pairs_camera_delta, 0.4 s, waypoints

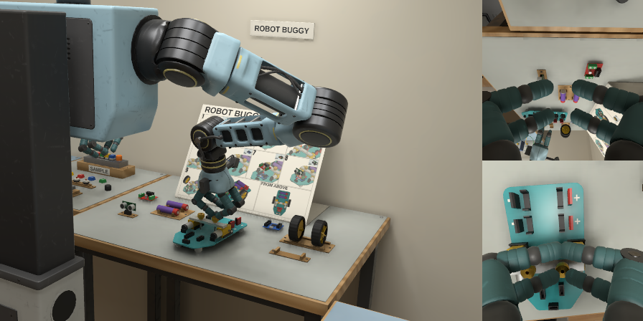R -51 136 1335, 9 90 44, 83 18 -53, 0, tips 19 -6 105, 19 5 105, -19 10 109, -19 -11 109. L -380 -8 1548, 32 94 6, 45 -21 87, 16, tips 19 16 109, 19 -16 109, -19 -16 109, -19 16 109. Base. Camera 534, 4 -97 -25

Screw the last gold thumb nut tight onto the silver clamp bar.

R: position x=+9 y=+6 z=-17 rotation rx=-2.4 ry=+58.7 rz=+14.8 grip=+3 thumb thumb_x=+0 thumb_y=-2 thumb_z=+0 index index_x=+0 index_y=+1 index_z=-1 middle middle_x=+0 middle_y=-9 middle_z=-6 ring ring_x=+0 ring_y=+9 ring_z=-6 | L: position x=+0 y=+0 z=+0 grip=+1 thumb thumb_x=+0 thumb_y=+1 thumb_z=+0 index index_x=+0 index_y=+0 index_z=+0 middle middle_x=+0 middle_y=-1 middle_z=+0 ring ring_x=+0 ring_y=+1 ring_z=+0 | base forward=+0 left=+0 turn_left=+0.0
